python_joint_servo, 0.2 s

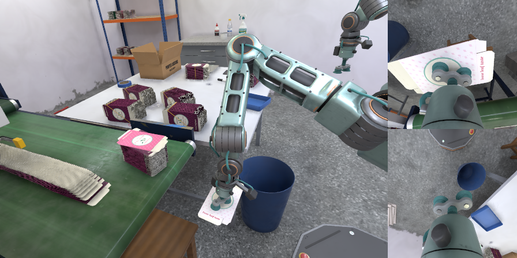R joints 148 21 61 115 62 -46 2, 425 -116 1033, 0 0 -100, 0 100 0, 40. L joints 116 22 -64 131 -49 12 -43, 242 549 749, 11 12 -99, -24 97 9, 0. Torso joints 558. Camera -214 775 1343, 82 -28 -51, -36 -93 -8
right.servo_j([2.577, 0.358, 1.063, 2.000, 1.075, -0.801, 0.030])
right.gripper.move(0.040)
left.servo_j([2.030, 0.377, -1.124, 2.290, -0.857, 0.208, -0.747])
left.gripper.move(0.000)
torso.move(0.558)

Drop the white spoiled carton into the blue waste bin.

left.servo_j([1.952, 0.326, -0.969, 2.349, -0.816, 0.370, -0.682])
